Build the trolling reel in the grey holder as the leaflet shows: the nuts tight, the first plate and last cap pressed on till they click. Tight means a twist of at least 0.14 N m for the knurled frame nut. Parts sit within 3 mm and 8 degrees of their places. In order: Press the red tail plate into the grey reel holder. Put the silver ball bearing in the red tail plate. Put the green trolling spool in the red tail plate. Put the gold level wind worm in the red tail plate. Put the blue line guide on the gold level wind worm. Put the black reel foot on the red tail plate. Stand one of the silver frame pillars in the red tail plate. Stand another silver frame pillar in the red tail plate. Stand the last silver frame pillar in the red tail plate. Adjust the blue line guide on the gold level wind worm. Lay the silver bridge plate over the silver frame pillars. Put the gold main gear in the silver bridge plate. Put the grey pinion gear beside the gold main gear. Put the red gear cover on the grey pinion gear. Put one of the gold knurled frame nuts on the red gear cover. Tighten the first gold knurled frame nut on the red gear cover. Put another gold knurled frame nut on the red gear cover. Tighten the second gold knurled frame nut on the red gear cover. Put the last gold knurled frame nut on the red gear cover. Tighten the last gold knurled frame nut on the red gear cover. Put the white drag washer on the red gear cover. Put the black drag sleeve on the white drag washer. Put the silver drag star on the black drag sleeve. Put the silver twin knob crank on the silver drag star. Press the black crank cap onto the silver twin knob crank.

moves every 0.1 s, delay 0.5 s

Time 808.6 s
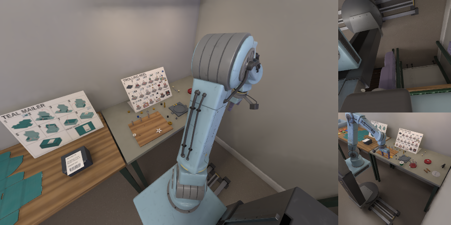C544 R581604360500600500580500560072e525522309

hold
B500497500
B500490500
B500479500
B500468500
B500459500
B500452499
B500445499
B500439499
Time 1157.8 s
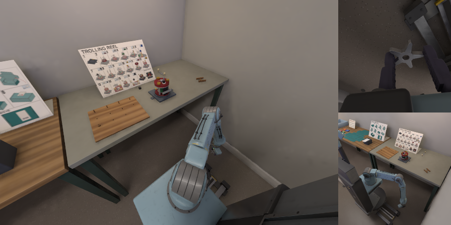C544 R601747374501600500520499402040e564622370

R500478500e500479500
R500479500e500479500
R500480500e500480500
R500480500e500480500
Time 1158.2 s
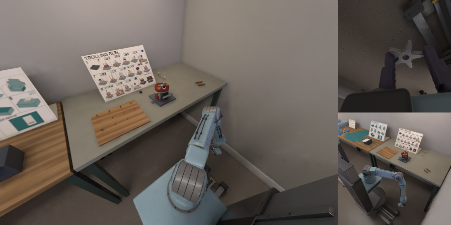C544 R601747374501600500520499402040e564622370

R500480500e500480500
R500479500e500480500
R500478500e500478500
R500479500e500479500
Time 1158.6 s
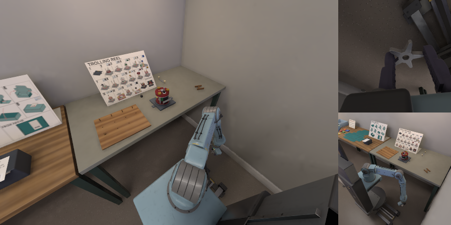C544 R601747374501600500520499402040e564623370

R500480500e500481500
R500479500e500479500
R500479500e500479500
R500478500e500479500
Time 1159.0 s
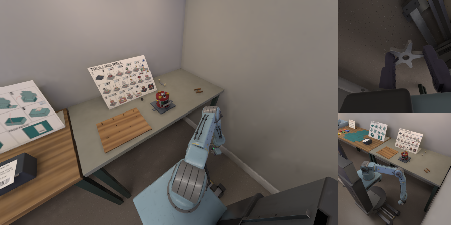C544 R601747374501600500520499402040e564622370

R500479500e500479500
R500479500e500479500
R500481500e500481500
R500481500e500481500
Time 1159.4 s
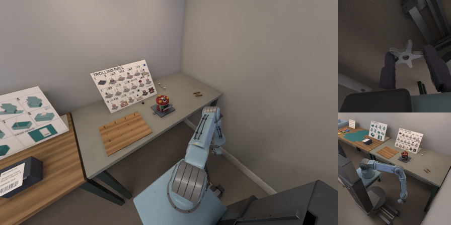C544 R601747374501600500520499402040e564623370

R500482500e500482500
R500483500e500483500
R500484500e500484500
R500484500e500484500
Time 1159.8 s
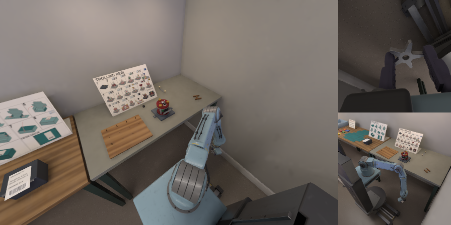C544 R601747374501600500520499402040e564623370

R500487500e499486499
R500490500e499490500
R500494500e500495500
R500497500e500497500
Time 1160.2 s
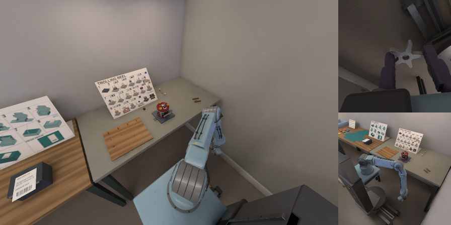C544 R601747374501600500520499402040e564622370

Re500498500
hold
hold
R500493500
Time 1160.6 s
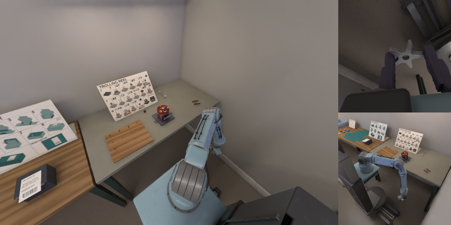C544 R601749374501600500520499402040e564625370

R500487500500499500500
R500481500500498500500
R500475500500497500500
R500463501500496500500
R500453501499495500500
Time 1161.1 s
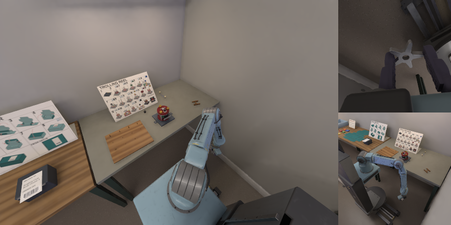C544 R601749374501600500520499402040e564624370

R499448501499494500500
R499448501500494500500
R499447501500494500500
R499447502500494500500
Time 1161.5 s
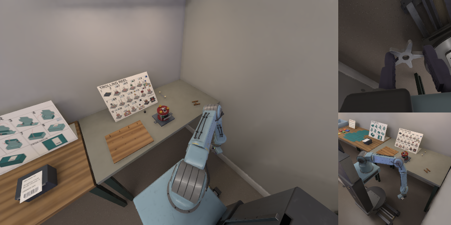C544 R601739374501600500524500403040e563613370

R499447502499494500500
R498448502499494500500
R494449502500494500500
R491448502500494500500
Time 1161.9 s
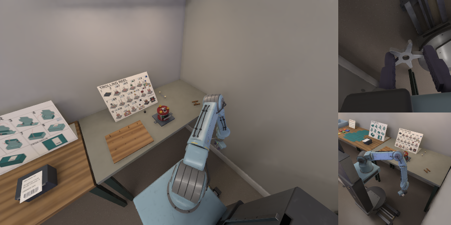C544 R601717375502600500532499405040e558593369

R487450502500494500500
R483452503500494500500
R480453503499494500500e469468487
R478453504499494501500e468470486
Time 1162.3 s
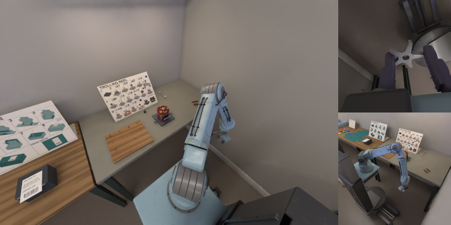C544 R600694375502600499540499408040e550575365

R475455506500494501500
R473458506500494500500
R469461509500494500500
R465462511500494500500
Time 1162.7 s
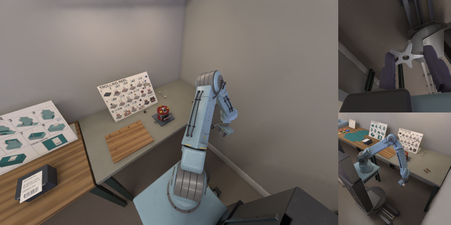C544 R594672376502600500548499412040e538559360

R464465512499494500500
R462468513499494500500
R459472515500494500500
R457476516500494500500
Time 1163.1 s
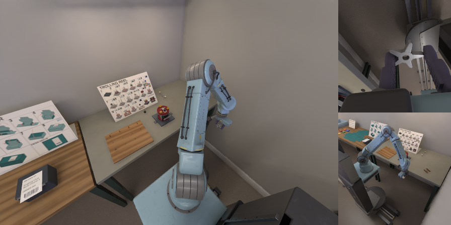C544 R582653379502600500556499417040e525547351

R454482517500494500500
R452488517500494500500
R452494515500494500500
R450498515500494500500e473502496
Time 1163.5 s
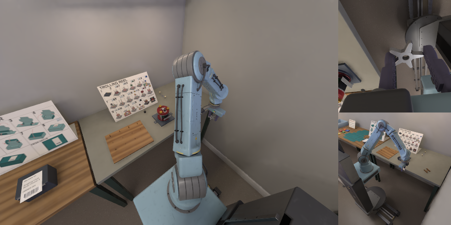C544 R566639384502600499563498422040e512539343

R450501515500494500500
R450501515500494500500
R450501514499494501500
R451502514499494501500
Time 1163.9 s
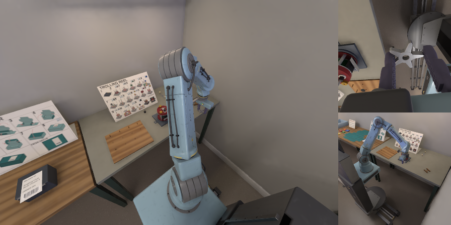C544 R546632392502600500570498428040e501537338

R450503516500494500500
R451503516500494500500
R451506517500494500500
R455510518500494500500
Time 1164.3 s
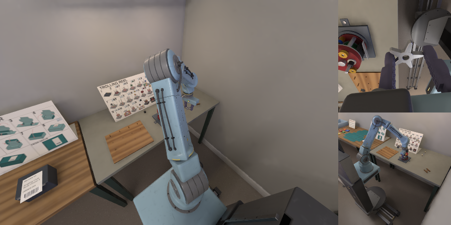C544 R525632399503600500576498435040e490539337

R467511514500496500500
R479511509500497501500
R488508505
R493505503500499500500
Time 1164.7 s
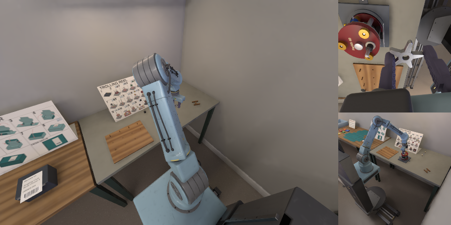C544 R503633406502600499582497442040e481544338

R496502502
hold
hold
hold
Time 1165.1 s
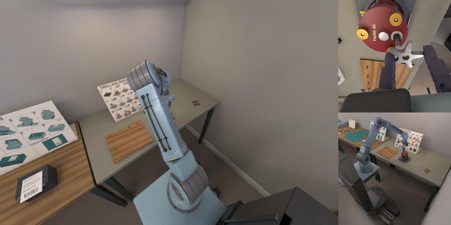C544 R490638411502600499585498447040e476548341

hold
R500502499
R500504498
R499506497
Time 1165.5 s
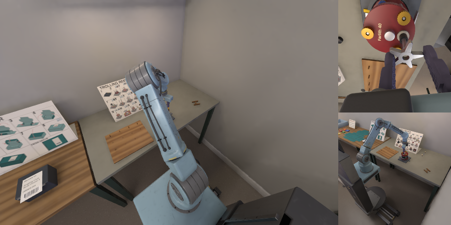C544 R489639412502600499585497447040e476549342

R499506498
R500507499
R500508500
R500509500
R500509500
R500510499
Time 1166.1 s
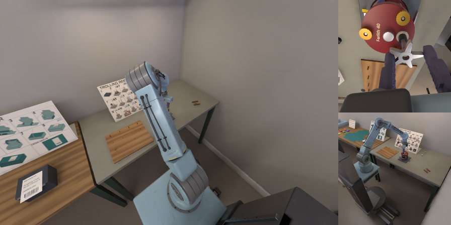C544 R489641411502600499585497447040e475550342

R500509499e496505502
R499507499
R499504499500500500500
hold
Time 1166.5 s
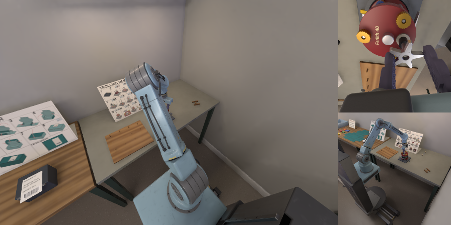C544 R489644411503600499585497448040e475551343

hold
R499500499500500500510
R499500499500500500507
hold
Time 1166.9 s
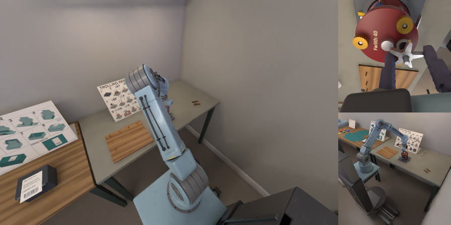C544 R489647411503600499585497448040e473553344

hold
hold
R500499501
R499497501
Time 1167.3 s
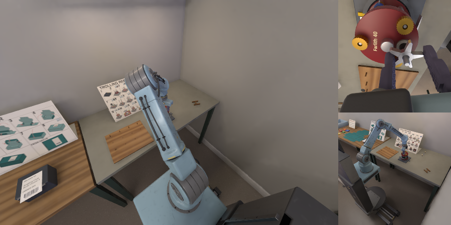C544 R489648411503600500585498448042e473553344

R499487501
R499477500
R500477500
R500481500
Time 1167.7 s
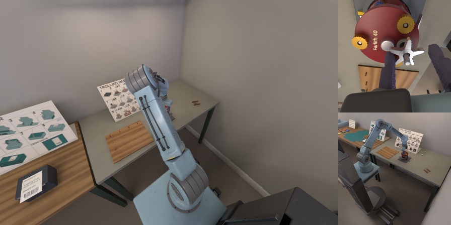C544 R488648411503600500585498448047e473553344

R500489500
hold
hold
hold
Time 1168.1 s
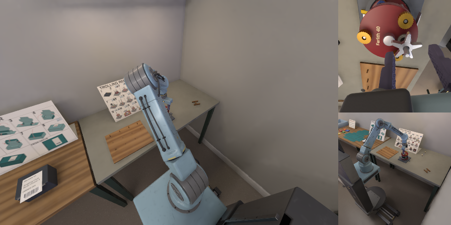C544 R488641411503600500585498448047e474549341

B500499500
B500493500
B500482500
B501469500
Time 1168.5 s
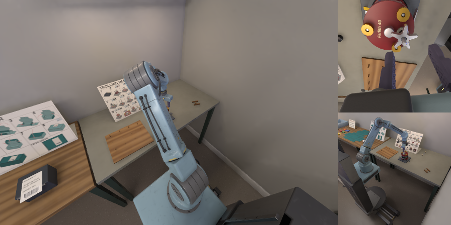C544 R488637411503600500585498448047e475548340

B501459499
B500449499
B500443499
B501439499
B501438499
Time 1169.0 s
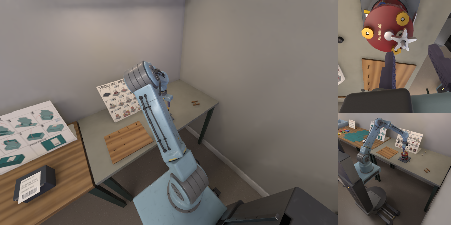C544 R488637411503600500585497448047e477548342

B501439499
B501443499
B500452500
B500461500
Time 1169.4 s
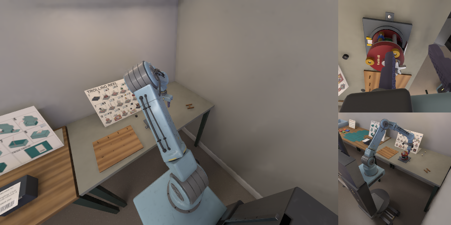C544 R488637411503600500585498448047e477548342

B501472499
B501483499
hold
hold
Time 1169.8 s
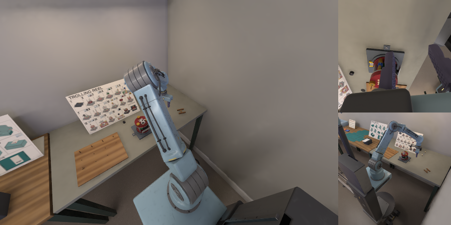C544 R488637411503600499585498448047e477548341

hold
hold
hold
hold
